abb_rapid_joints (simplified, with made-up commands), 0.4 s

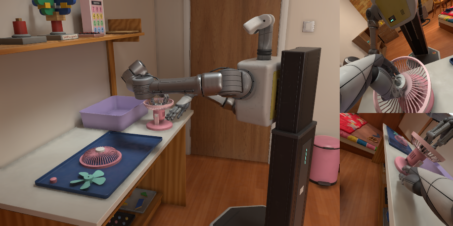R joints 37 22 -19 89 -114 88 132, 574 -41 1, 2 6 -100, 10 99 6, 39, tips 30 105 101, 29 155 104, 5 164 111, -19 157 105. L joints 75 42 -64 63 -60 102 78, 606 133 140, -3 1 -100, 77 64 -2, 35, tips 14 -24 134, 25 -76 135, 6 -75 135, -11 -47 60. Torso joints 614. Base. Camera -539 1296 594, 64 -70 -30, -74 -67 -3
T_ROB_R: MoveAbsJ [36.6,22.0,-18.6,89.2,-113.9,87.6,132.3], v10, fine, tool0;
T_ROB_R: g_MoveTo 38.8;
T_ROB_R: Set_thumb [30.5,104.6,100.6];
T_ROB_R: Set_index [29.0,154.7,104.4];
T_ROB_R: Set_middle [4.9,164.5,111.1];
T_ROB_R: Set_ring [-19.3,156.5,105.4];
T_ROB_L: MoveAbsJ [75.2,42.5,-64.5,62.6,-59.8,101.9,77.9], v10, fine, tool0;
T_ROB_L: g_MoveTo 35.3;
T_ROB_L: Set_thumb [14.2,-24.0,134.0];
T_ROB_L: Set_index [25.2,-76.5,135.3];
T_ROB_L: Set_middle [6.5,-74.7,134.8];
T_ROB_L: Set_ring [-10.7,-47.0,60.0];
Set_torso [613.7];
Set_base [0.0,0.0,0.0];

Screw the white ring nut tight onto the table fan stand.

T_ROB_R: MoveAbsJ [37.9,22.0,-20.1,88.5,-115.5,89.2,133.8], v20, fine, tool0;
T_ROB_R: g_MoveTo 23.6;
T_ROB_R: Set_thumb [30.4,103.8,101.1];
T_ROB_R: Set_middle [3.9,153.4,122.2];
T_ROB_R: Set_ring [-18.7,155.9,105.7];
T_ROB_L: MoveAbsJ [92.9,35.1,-93.8,57.3,-57.9,113.2,27.2], v300, fine, tool0;
T_ROB_L: g_MoveTo 20.7;
T_ROB_L: Set_thumb [13.2,-38.0,131.0];
T_ROB_L: Set_index [23.9,-67.0,133.3];
T_ROB_L: Set_middle [7.5,-72.4,134.6];
T_ROB_L: Set_ring [-10.7,-47.1,60.0];
Set_torso [611.4];
Set_base [0.0,0.1,0.0];
